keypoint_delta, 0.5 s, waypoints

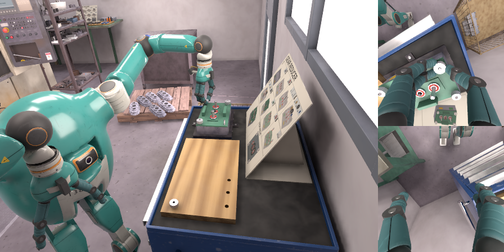R -303 460 388, 0 100 0, 60 0 80, 126, tips 0 -75 146, 12 74 147, -12 74 147. L 34 495 1014, 0 100 0, 65 0 76, 15, tips 0 16 145, 12 -16 146, -12 -16 147. Base. Camera 1534, -4 52 85, 100 8 0

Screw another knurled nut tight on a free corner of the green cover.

R500501500 L500500500497500469503500531t500483492i500512495m500513495 B500500500
